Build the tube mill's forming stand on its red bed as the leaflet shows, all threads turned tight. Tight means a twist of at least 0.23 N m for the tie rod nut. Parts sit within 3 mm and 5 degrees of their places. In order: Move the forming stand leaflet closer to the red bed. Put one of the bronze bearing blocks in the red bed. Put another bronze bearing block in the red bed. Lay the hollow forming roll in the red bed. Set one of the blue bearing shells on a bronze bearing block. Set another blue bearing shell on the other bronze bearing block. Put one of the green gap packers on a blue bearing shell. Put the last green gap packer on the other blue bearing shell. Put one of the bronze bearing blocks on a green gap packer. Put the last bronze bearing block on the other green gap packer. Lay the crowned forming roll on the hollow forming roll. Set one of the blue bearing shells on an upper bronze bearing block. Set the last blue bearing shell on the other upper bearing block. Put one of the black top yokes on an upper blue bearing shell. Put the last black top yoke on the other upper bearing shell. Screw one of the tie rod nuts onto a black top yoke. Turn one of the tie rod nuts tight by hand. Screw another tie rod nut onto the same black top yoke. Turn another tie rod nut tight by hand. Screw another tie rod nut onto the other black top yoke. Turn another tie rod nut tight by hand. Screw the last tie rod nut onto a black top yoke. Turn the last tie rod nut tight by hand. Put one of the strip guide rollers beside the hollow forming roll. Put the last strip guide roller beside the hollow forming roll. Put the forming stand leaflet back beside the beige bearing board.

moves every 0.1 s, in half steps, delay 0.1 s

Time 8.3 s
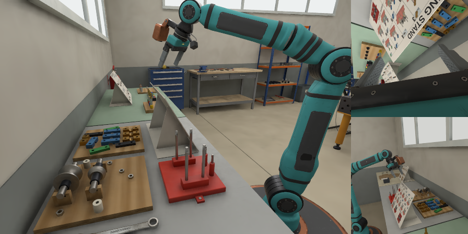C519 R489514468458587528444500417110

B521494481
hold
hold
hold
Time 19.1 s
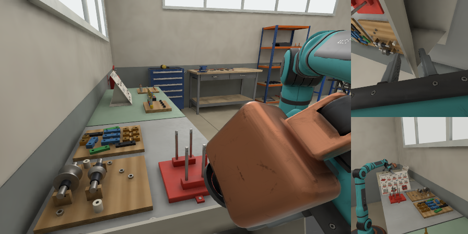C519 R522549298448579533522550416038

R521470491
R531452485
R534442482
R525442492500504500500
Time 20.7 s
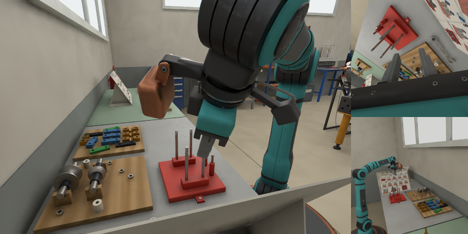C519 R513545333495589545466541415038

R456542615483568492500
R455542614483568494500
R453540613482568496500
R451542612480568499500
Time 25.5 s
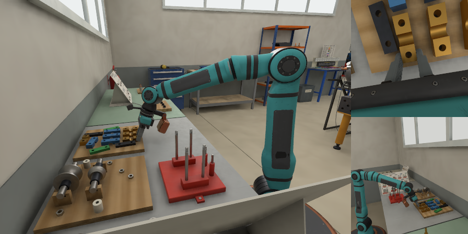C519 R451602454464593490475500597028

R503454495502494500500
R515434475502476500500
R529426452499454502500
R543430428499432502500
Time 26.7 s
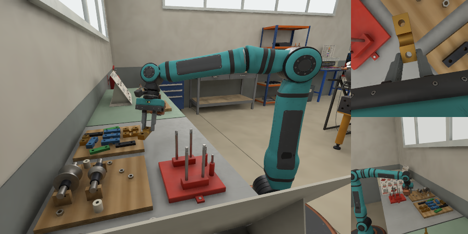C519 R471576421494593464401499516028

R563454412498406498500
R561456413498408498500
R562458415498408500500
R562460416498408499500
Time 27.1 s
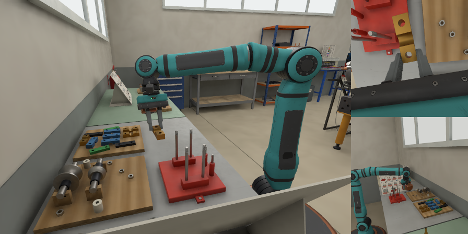C519 R482568406515593467409500460028

R563462416498406499500
R561466416498406499500
R560470416499408499500
R558478418499410498500
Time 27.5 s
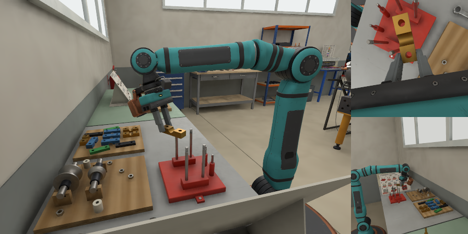C519 R492562391531593480446500416028

R553482422499416498500
R544488436499430498500
R533492451500446498500
R531498456498452498500
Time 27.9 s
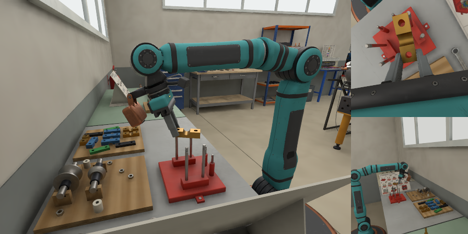C519 R501560378536593497491501400028

R532504454498450498500
R529514459500456498500
R521522468500468498500
R513518484500482498500
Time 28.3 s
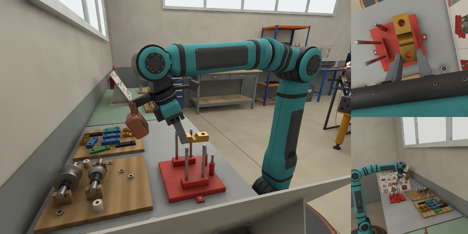C519 R506562371536593508520501402028

hold
hold
R502496500
hold
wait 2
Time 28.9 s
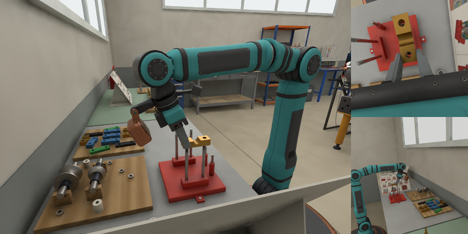C519 R507564369536593510525500403028

R503496503
hold
hold
R501496502
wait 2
R501504502
R501510502
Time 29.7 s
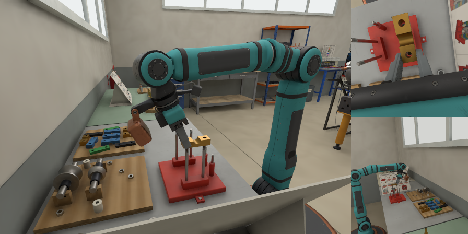C519 R507564369536593510525500403028

R503518503
R502526500
R502544500
R502562500
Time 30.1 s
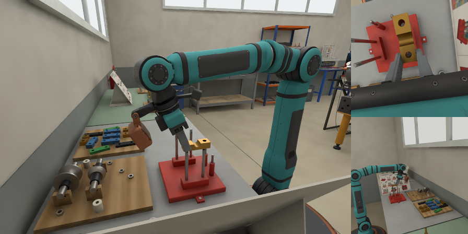C519 R507568370536593510525500403028

R501576502
R501584502
R501586502
R502582500
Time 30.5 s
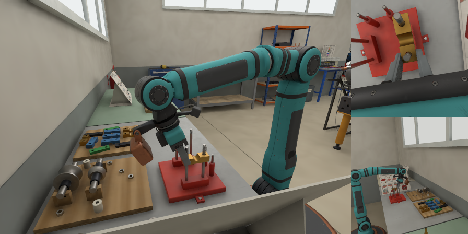C519 R507581370536593510525500403028

R502566500
R502546500
R502522500
R502506500
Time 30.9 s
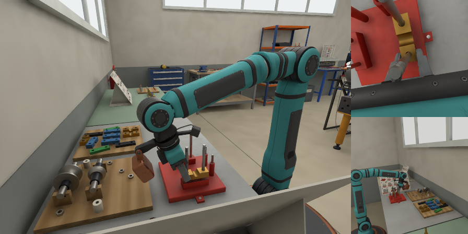C519 R507594370536593510525500403028

hold
hold
R500496500
hold
hold
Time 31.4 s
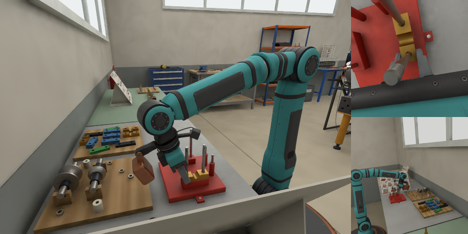C519 R507595369536593510525500403028

hold
R503498503500500500510
hold
hold
R502480500
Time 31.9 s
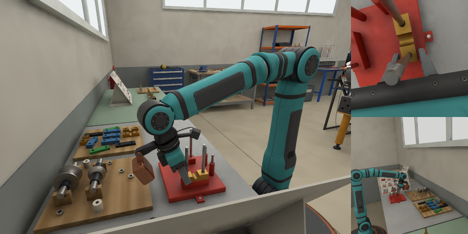C519 R507595370536593510525500403038

R502456500
R502420500
R501392502
R501378502
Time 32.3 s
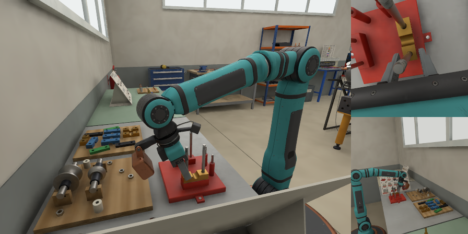C519 R507589370536593510525500403038

R501378502
R494400509
R484430523
R465466549
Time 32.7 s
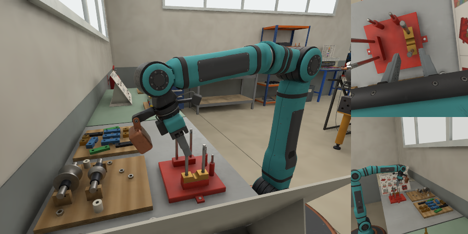C519 R507568370536593510525500403038

R444494574
R431512594
R422524602
R421528606
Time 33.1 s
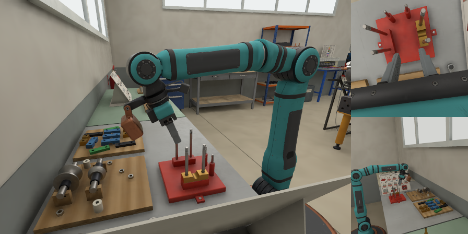C519 R498565381536593509525500403038

R421530606
R421532606
R420532605
R420532606
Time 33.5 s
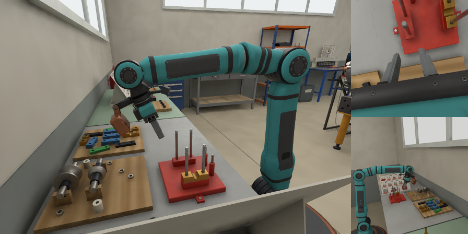C519 R484570399537593509525500403038

R420530604
R422532604
R422530604
R422532604
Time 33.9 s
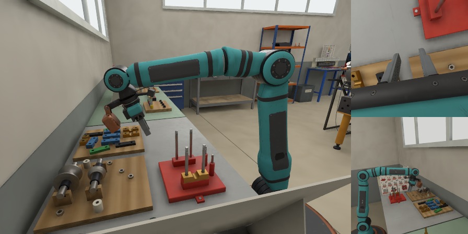C519 R469576418537593509525500403038

R420532604
R420532604
R420530604
R422530604
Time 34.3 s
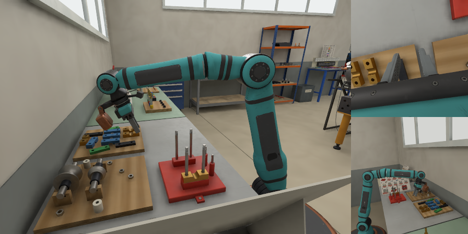C519 R455582436537593509525500403038

R422532602
R426532597
R432534588
R447536569
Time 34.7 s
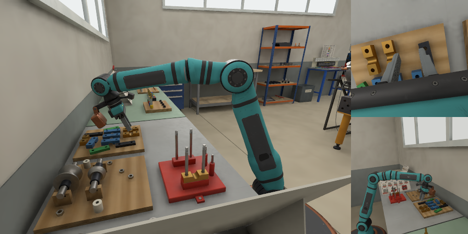C519 R441588454537593509525500403038

R463536548
R481528526
hold
hold
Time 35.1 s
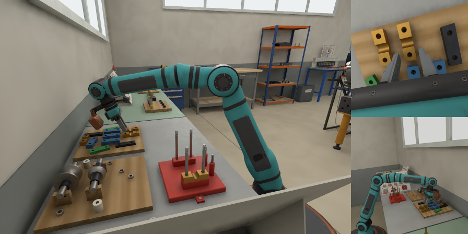C519 R433594465537593509525500403038

hold
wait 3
R501496496
hold
hold
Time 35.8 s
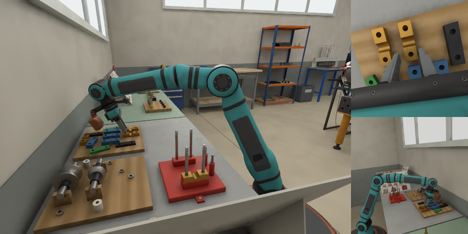C519 R433595465536593510525500403038

hold
R504516499
R504532499500498500500
R504540499
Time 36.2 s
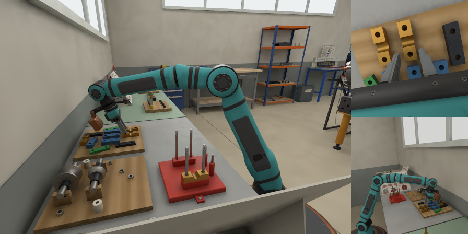C519 R433596464536593510525500403038

R502532499
R502518499
R502506499
hold
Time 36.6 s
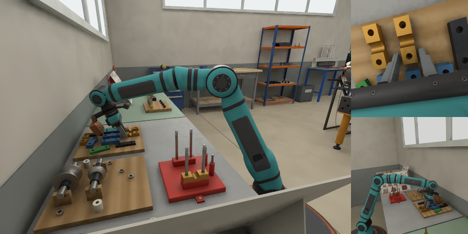C519 R433602465537593510526500403038

hold
hold
R502498499500500500462
hold
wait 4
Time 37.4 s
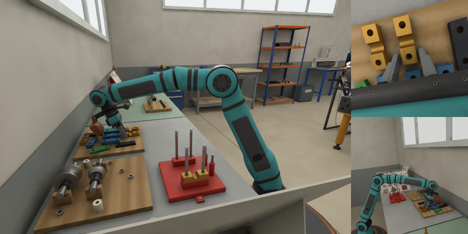C519 R433602464537593510526500403035

hold
hold
R502484499
R502464499
R511444489
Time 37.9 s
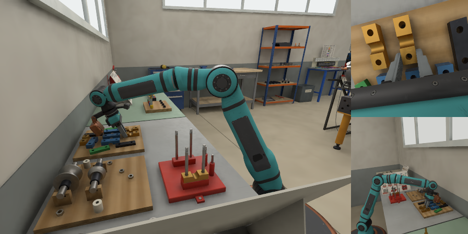C519 R433602464536593510526500403028

R528434472
R550432453
R569438436
R580444424
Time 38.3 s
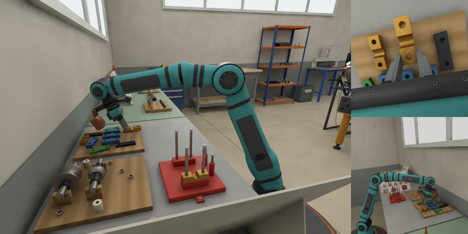C519 R438591459536593510526500403028

R587450416
R589450414
R590452412
R589452414
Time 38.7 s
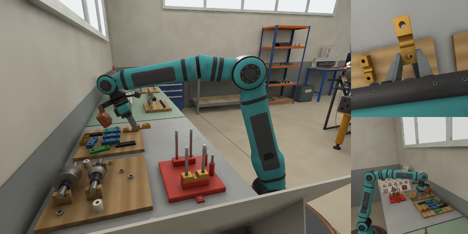C519 R453583445536593510526500403028

R590452412
R590452412
R592452413
R589452414
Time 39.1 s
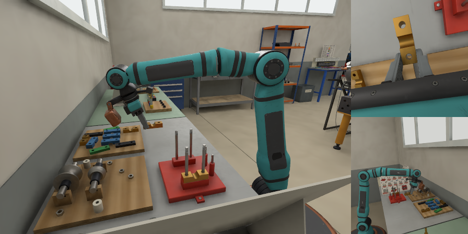C519 R469575429536593510526500403028

R591452415
R589452414
R589454414499502498500
R584458419
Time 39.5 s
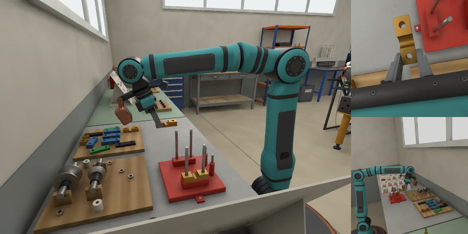C519 R485567414536593510526501403028

R578466424
R566480439
R547496456
R525506476
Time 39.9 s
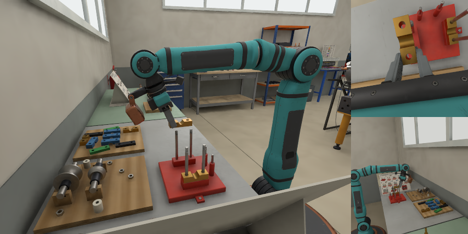C519 R498562402536593510525500403028

hold
R503500497
hold
hold
hold
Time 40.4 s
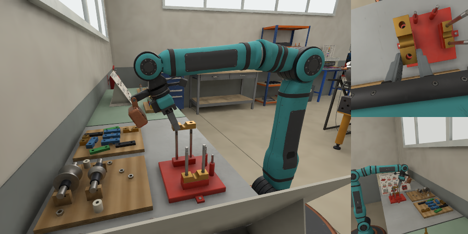C519 R500564400537593509525500403028

hold
R501498502
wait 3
R504502501
R504508501
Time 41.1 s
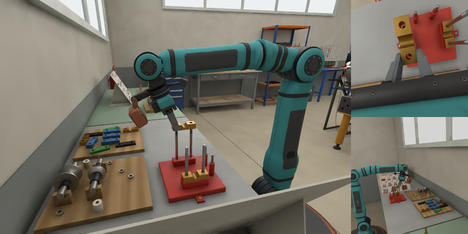C519 R500564400537593509525500403028

R504514501
R502516501
R502526501
R502536501
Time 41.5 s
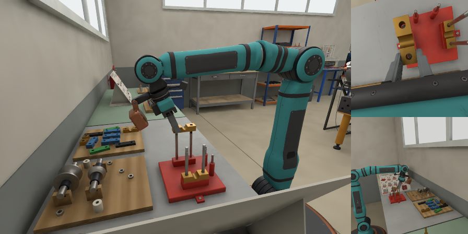C519 R500567400537592509525500403028

R502554501
R502568501
R501576498
R502578499
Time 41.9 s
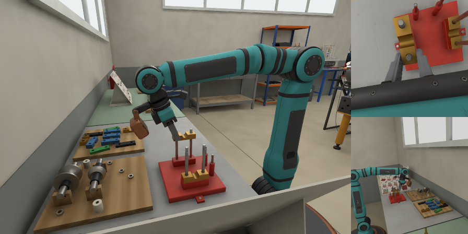C519 R500576400537592509525500403028

R502574501
R502568501
R502552501
R502536501
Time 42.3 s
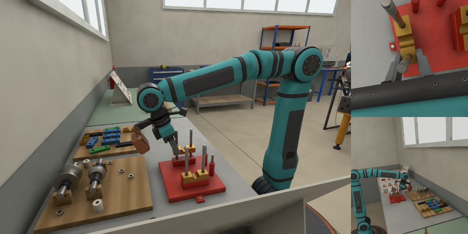C519 R500590400537592509525500403028

R502516501
hold
R502498501
hold
